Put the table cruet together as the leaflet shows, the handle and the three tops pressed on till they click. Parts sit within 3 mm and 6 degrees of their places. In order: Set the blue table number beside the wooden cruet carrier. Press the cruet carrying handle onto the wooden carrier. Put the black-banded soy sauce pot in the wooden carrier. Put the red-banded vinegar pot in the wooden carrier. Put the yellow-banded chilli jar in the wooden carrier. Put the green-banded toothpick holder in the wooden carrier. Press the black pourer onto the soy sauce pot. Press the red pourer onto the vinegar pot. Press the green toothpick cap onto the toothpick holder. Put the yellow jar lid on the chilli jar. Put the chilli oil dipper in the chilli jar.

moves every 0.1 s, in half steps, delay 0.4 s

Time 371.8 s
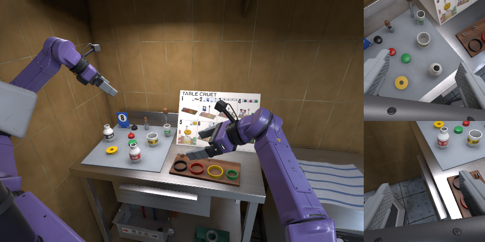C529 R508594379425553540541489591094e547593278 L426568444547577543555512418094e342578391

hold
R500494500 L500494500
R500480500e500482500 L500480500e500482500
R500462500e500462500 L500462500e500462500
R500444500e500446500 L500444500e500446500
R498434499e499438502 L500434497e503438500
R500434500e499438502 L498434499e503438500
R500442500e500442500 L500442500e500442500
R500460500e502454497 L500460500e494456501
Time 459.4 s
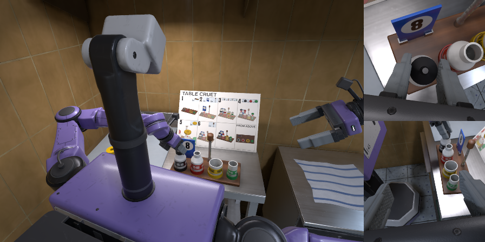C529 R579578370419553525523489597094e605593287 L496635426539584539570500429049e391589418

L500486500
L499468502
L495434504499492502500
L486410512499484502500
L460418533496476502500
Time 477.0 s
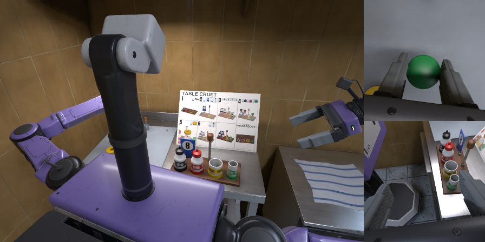C529 R579578370419553525523489597094e605593287 L434628474515590540593500464045e364593397

L631496423500518500500
L631500423498518499500
L631502423498518499500
L630502420498516499500
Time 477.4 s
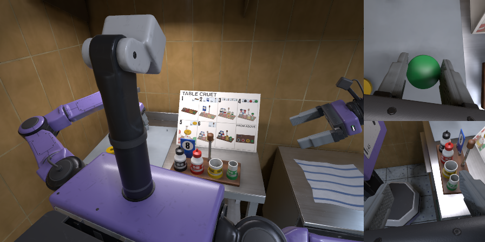C529 R579578370419553525523489597094e605593287 L450620465519591538589500455045e368591402

L630504420500516500500e586482549
L630502420501518498500
L632502421501518498500
L631502423500518497500
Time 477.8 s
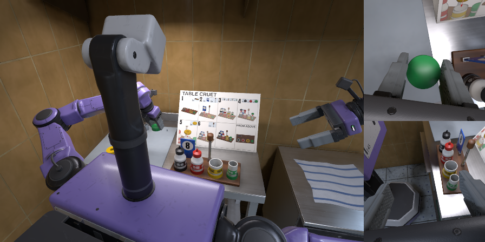C529 R579578370419553525523489597094e605593287 L470620453522591536585500447045e378586409

L631502423498518499500
L631502423498516499500
L632504421498516499500
L632504421501516498500
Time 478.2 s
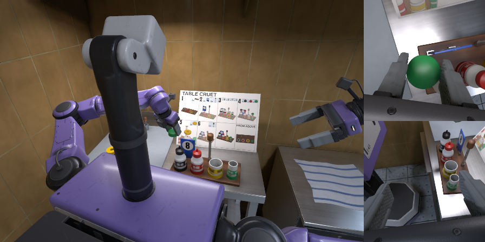C529 R579578370419553525523489597094e605593287 L491621441525591534580501439045e392583417

L632504421501518498500
L631504423501518498500
L631512423500518497500
L627522425500518497500
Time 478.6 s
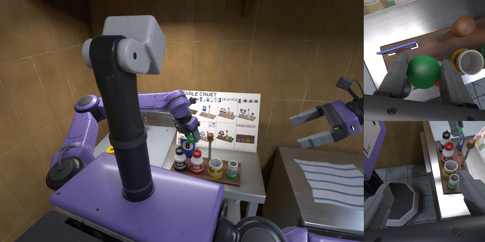C529 R579578370419553525523489597094e605593287 L515621427528591530573500432045e416579421

L612540434500520497500
L590554447501518498500
L558556466501514498500e553540493
L532548481500510497500e528534499
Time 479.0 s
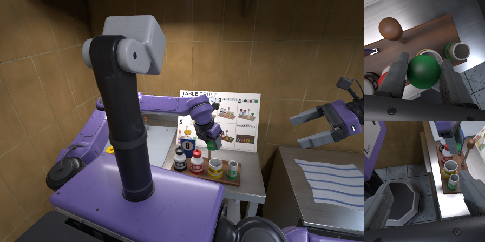C529 R579578370419553525523489597094e605593287 L535623414531591528566500425045e437578419

L513530492e510524503
Le503512502
hold
L500502500
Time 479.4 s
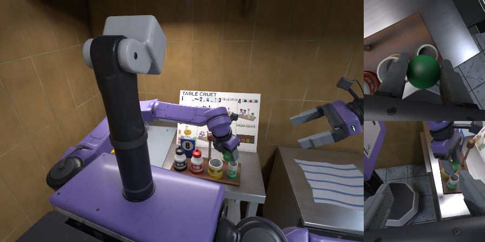C529 R579578370419553525523489597094e605593287 L547630407533591525560500420045e447581417

hold
hold
L510504510
L520510517
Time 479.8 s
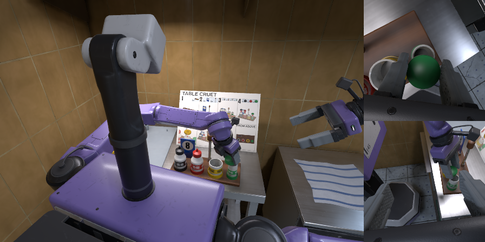C529 R579578370419553525523489597094e605593287 L548633407535591524559499419045e448584418

L526520519
L522526517
L514526511
L506522505
L502518501
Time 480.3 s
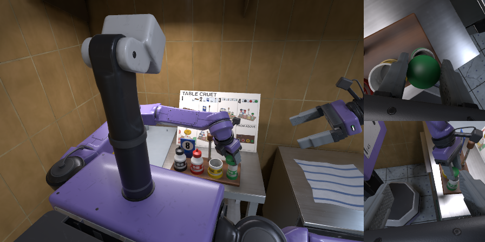C529 R579578370419553525523489597094e605593287 L550634409534591524559499419045e450586417

L500516500
L500518500
L500518500
L498514499
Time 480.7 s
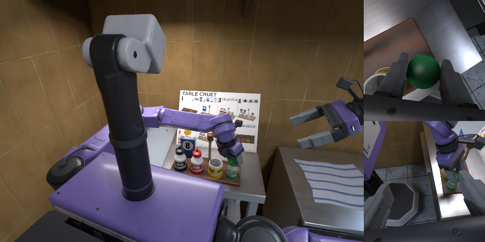C529 R579578370419553525523489597094e605593287 L552638410535591524559499419045e451588417

hold
hold
hold
L502508501
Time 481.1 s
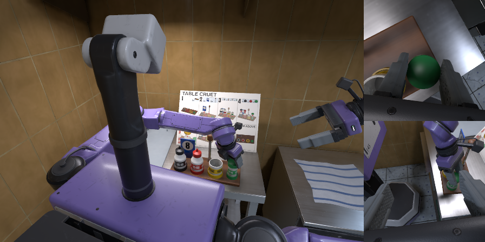C529 R579578370419553525523489597094e605593287 L552641410535591524559499419045e451589417

L502510501
L502514501
L500518503
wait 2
L502510501
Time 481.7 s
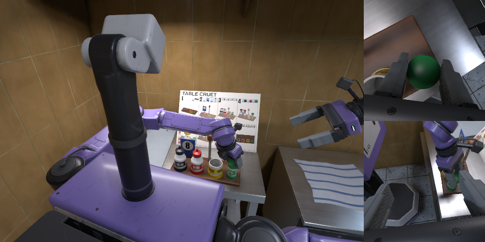C529 R579578369419553525523489597094e605593287 L552641410535590525559499419045e451589417

L500502500
L500498500
L500494500
L500492500
hold
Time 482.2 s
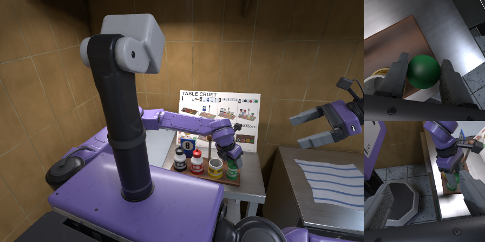C529 R579578369419553525523489597094e605593287 L552641410535590525559499419045e451589417

hold
hold
hold
L499504502
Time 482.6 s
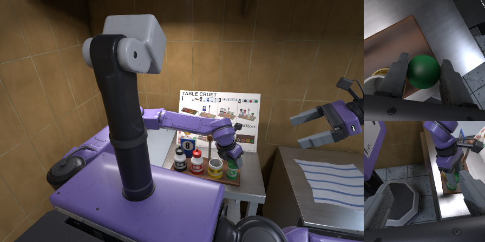C529 R579578370419553525523490597094e605593287 L552641410535591524559499419045e451589417

L500506500502500501512
hold
L498504499
L500502500500500500500
L499498502
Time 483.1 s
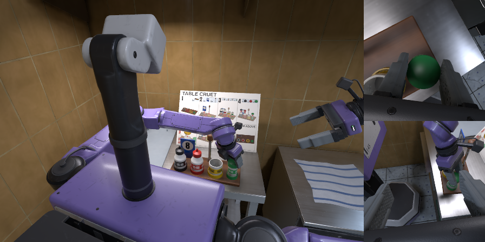C529 R579578370419553525523489597094e605593287 L552641410535591524559499419045e451589417

L499484502
L497464500500498500500
L489430502500492500500
L475402504499486502500
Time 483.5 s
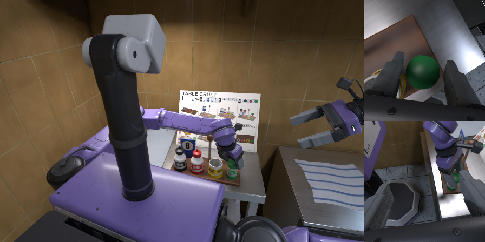C529 R579578370419553525523489597094e605593287 L552641410534591525559500419057e451589417

L446392509500480500500
L415400513499476502523
L384430518499476502500
L366458522499476502500
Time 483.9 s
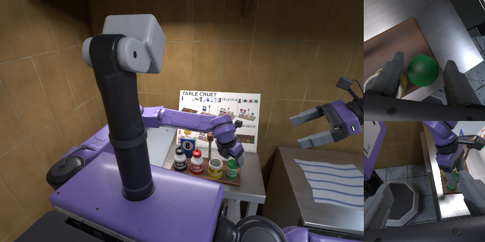C529 R579578370419553525523489597094e605593287 L551635410534591525560500420057e450584416

L355486526499478502500
L351502528499480502500
L352510531499480502500
L351514535499480502500
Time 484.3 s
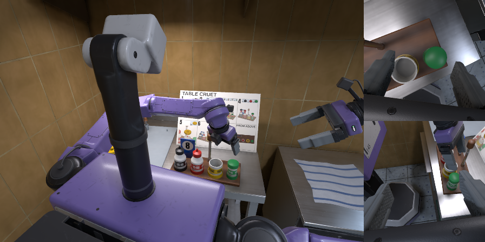C529 R579578370419553525523489597094e605593287 L540621412531591529568500427080e442577418

L353516539499480502500
L353518542499482502500e357530480
L354518545499482502500e358534469
L354516548498482503500e364536458
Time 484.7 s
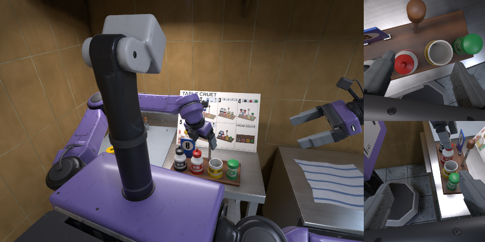C529 R579578370419553525523489597094e605593287 L515619417527591532577499436080e416577421

L356516549498480503500
L356516552498480503500
L357516553500480503500
L358516556500480503500
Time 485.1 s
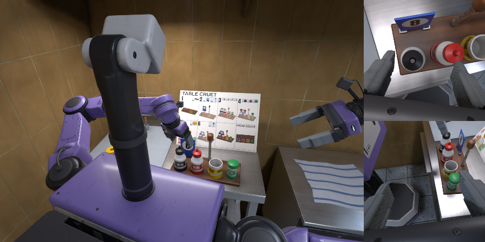C529 R579578370419553525523489597094e605593287 L492622424524591534583499444080e393582417

L358516556499480502500
L358516556499482502500
L358516556499482502500
L358516556500482503500
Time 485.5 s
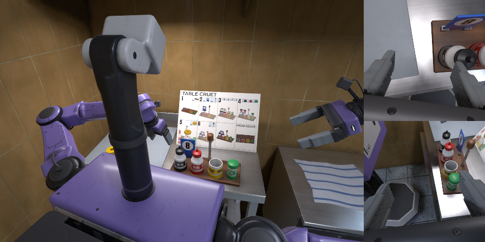C529 R579578370419553525523489597094e605593287 L469624432520591536588499453080e373588406

L358516556499480502500
L358518556499480502500
L358522556499480502500
L361532555500480503500
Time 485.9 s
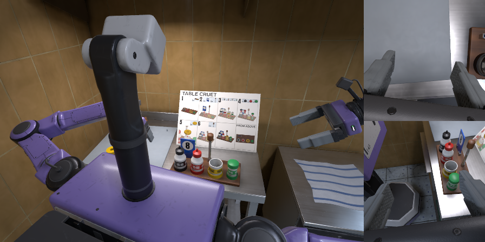C529 R579578370419553525523489597094e605593287 L447626441516591537593499462080e360595391

L367550553500478503500
L380570547500476503500e483520447
L405586536499478502500e485512454
L431594525499480502500
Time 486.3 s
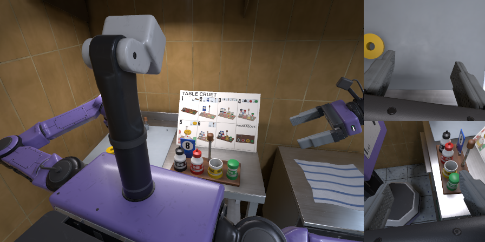C529 R579578370419553525523489597094e605593287 L428628449513592538596499471080e354600382

L458582513499484502500
L478562506
L492536501502494501500
L497518500
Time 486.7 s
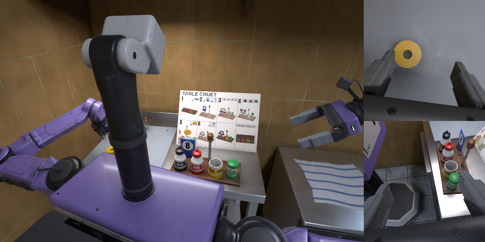C529 R579578370419553525523489597094e605593287 L409637457508592539598499482080e351604373

hold
hold
hold
hold
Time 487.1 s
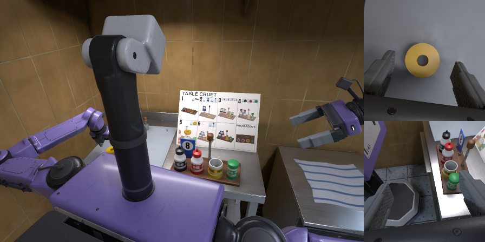C529 R579578370419553525523489597094e605593287 L404648458505592539599500489080e350605370

L500510510
L501518518
L503532520
L501538516
L501534508
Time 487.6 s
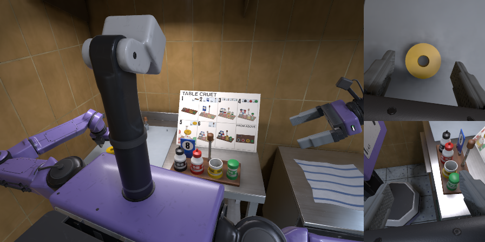C529 R579578370419553525523489597094e605593287 L404649458504592540599500490080e350605370

L500524503
L500514500
hold
hold
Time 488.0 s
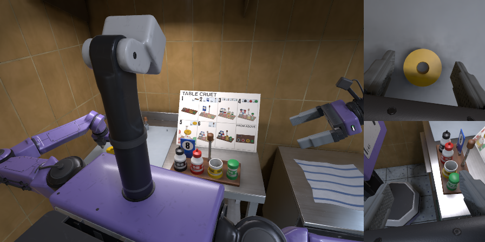C529 R579578370419553525523489597094e605593287 L404654461504592539599500490080e351604373

L500500500500500500460
L500500500500500500460
L500500500500500500460
L500500500500500500490
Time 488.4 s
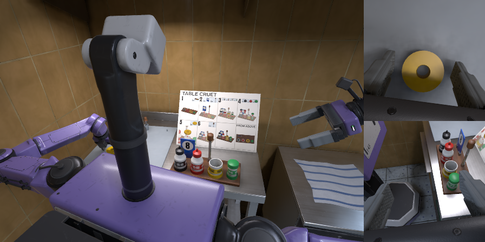C529 R579578370419553525523489597094e605593287 L404656461504592540599500490080e351604373

L500500500500500500490
L500500500500500500490
hold
hold
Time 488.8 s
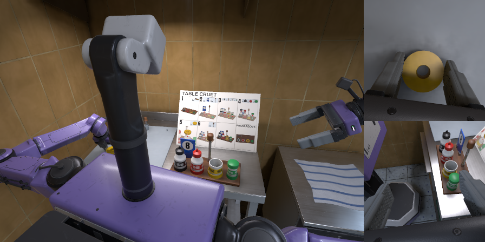C529 R579578370419553525523489597094e605593287 L404657461504592540599500490055e351604373

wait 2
L500482500500502500500
L503462500500506500500
L511424496500512500500
L522394491500518500500
L546378482500524500500
L569380475500528500500
L596400462499530502500
L616422455499528502500
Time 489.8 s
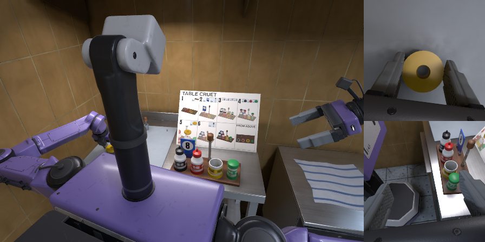C529 R579578370419553525523489597094e605593287 L405650461506592540599500486055e351604373

L631446449500526500500
L640464447498526499500
L642476444498526499500
L645482444498524499500
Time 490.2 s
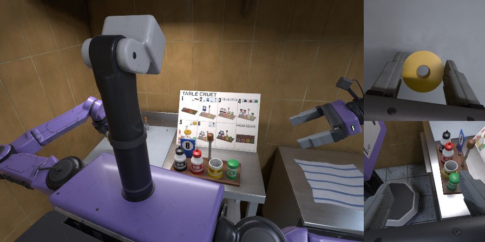C529 R579578370419553525523489597094e605593287 L416632457511592538596500472055e353601379

L645486444500524500500
L645484444501524498500
L646484442501524498500e580456583
L645484441500524497500e591460581
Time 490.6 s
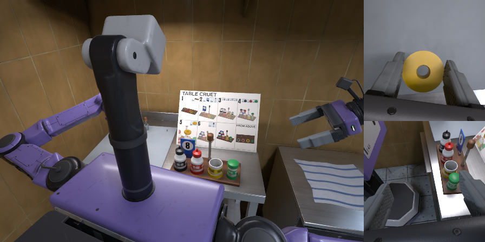C529 R579578370419553525523489597094e605593287 L438626449516592536591501459055e359595391

L645486441498524499500e600464580
L646486442498524499500
L645484444500524497500
L646484442500524497500
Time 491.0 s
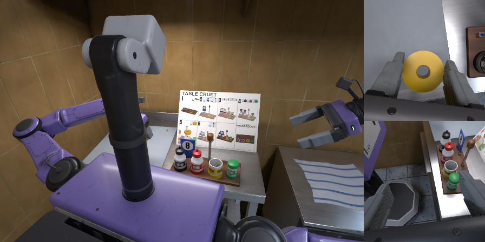C529 R579578370419553525523489597094e605593287 L458623441520592535586501449055e367589400

L646484442500524497500
L646486442500524497500
L646488442500524497500
L646496442500526497500
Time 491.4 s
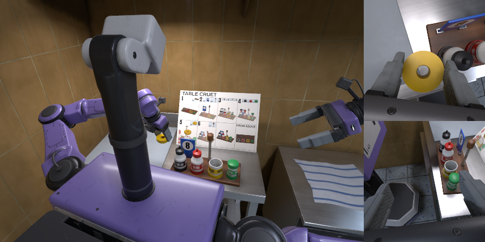C529 R579578370419553525523489597094e605593287 L483620431524592531578501437055e389582415

L642514444501528498500
L634536448501530498500
L607564458501528498500
L578582469500526497500
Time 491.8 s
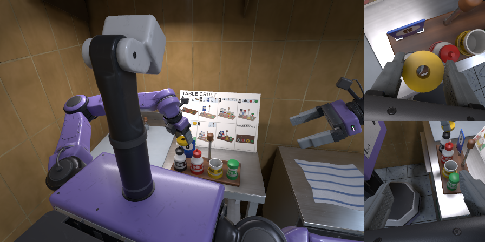C529 R579578370419553525523489597094e605593287 L506618422528592527569500427055e411577420

L546578482500520497500
L523562492500514497500
L508538499
hold
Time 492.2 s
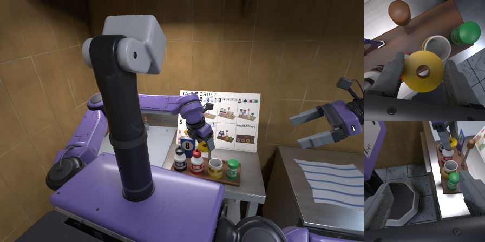C529 R579578370419553525523489597094e605593287 L526624414532592523557501418055e428579421

hold
hold
hold
hold
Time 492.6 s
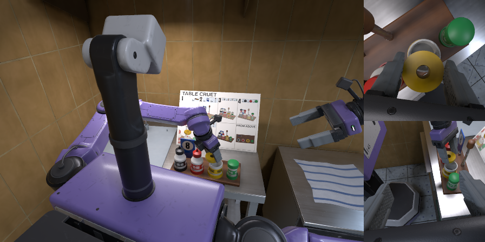C529 R579578370419553525523489597094e605593287 L530633412534592520550500414055e430583422

L508504506
L519508512
L525516514
L525522514
L517524510
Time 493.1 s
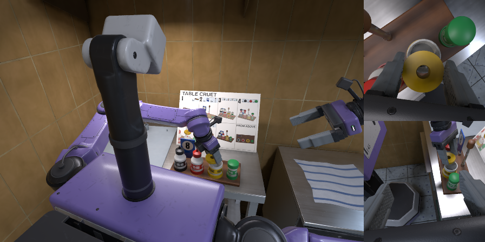C529 R579578370419553525523489597094e605593287 L530634412535592520550500413055e430584422

L509520504
L502516501
L500516500
L500516500e500516503
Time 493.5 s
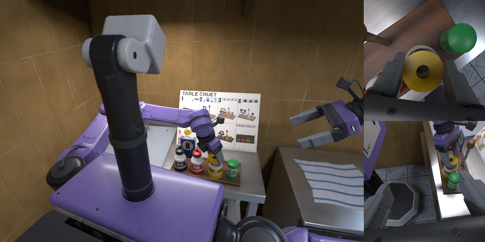C529 R579578370419553525523489597094e605593287 L534637414534592520550500413055e433586422

L500514500
L500510500
hold
hold
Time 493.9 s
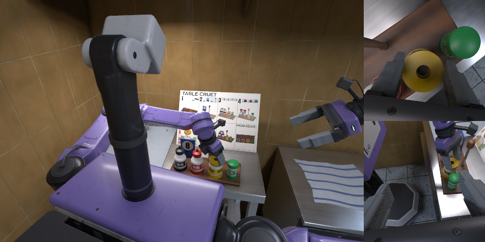C529 R579578370419553525523489597094e605593287 L535640415535592520550500413055e434587422

hold
L500502500500500500514
hold
hold
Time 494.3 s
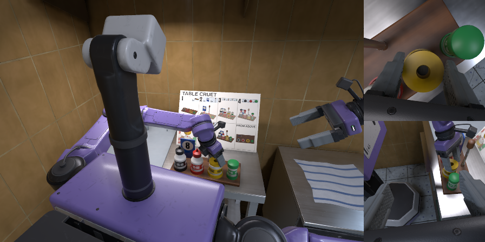C529 R579578370419553525523489597094e605593287 L535641415535592520550500413055e434589423

hold
L500490500
L500474500500498500500
L499442502500494500500
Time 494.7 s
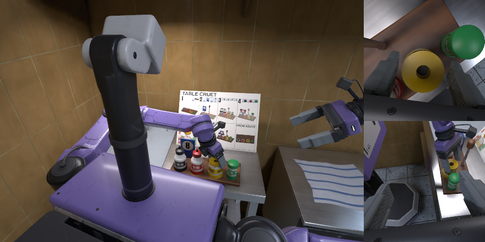C529 R579578370419553525523489597094e605593287 L535642415535592520550500413069e434589423

L499408502500486500500
L496378505501480498477
L490362510503476500500
L471374528503474500500
L445410556503472500500
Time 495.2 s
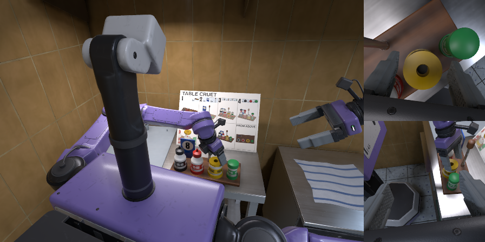C529 R579578370419553525523490597094e605593287 L535634415534592521552500415069e434585422

L419452584501470498500
L403488602501472498500
L395510609501474498500
L394520611503474500500
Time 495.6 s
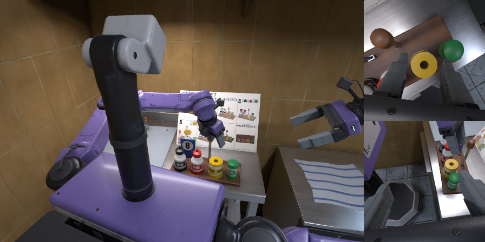C529 R579578369419553525523489597094e605593287 L531615419531591527564501423046e432574419

L394524611503474500500
L394526611502474501500
L394526611500476500500
L394524611501476498500
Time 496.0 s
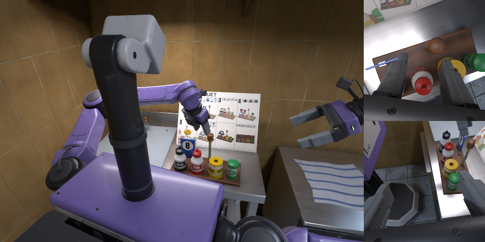C529 R579578370419553525523489597094e605593287 L518614433529591531573500432046e421575420

L394524611503476500500e432532491
L393524609503474500500
L393524609503474500500
L393524609503474500500
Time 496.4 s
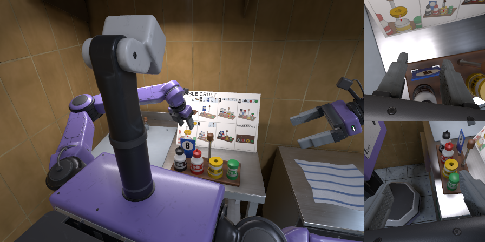C529 R579578370419553525523489597094e605593287 L499618453524590536583500444046e404579420

L394524611503476500500
L394524611503476500500
L393524609503476500500
L393524609503476500500
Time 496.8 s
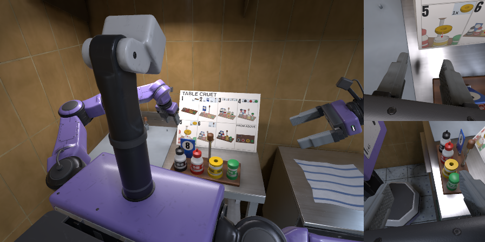C529 R579578370419553525523489597094e605593287 L482622471519590540590500456046e394584418

L393524609503474500500
L393524609503474500500
L398522606503476500500
L405520596503478500500
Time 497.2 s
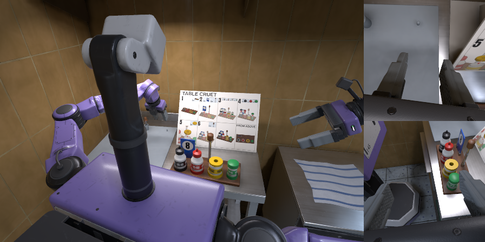C529 R579578370419553525523489597094e605593287 L465626488514589543595500468046e390587416

L423516579503482500500
L443514559503486500500
L464508538
hold
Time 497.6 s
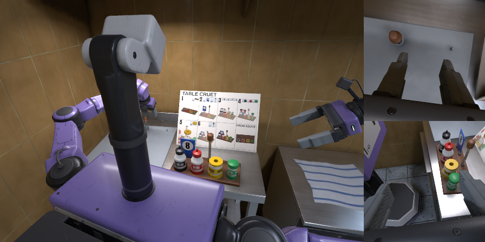C529 R579578370419553525523489597094e605593287 L449630505509589545598500481046e390589417

hold
L499500502500498500500
hold
hold
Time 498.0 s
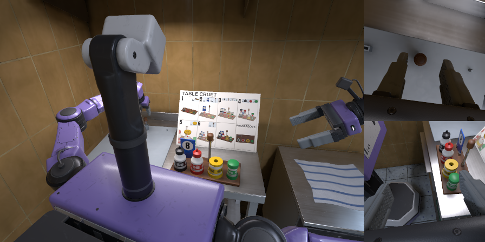C529 R579578370419553525523489597094e605593287 L441631513506589546599500487046e391590418

hold
L500510510
L501524518
L503540520
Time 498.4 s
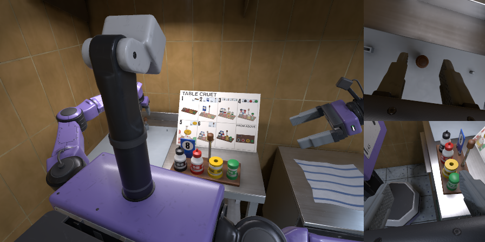C529 R579578370419553525523489597094e605593287 L441632513506588546599500488046e392590418

L502548514
L501542508
L498530503
hold
hold
